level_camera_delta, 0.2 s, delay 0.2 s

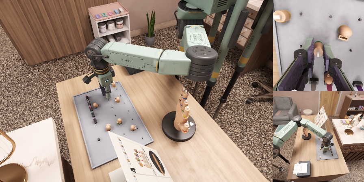R -159 618 553, 0 100 1, 49 1 -87, 15. Base. Camera 658, -3 74 67, 100 3 0

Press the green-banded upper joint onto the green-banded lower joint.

R511454493500507500485 B500500500
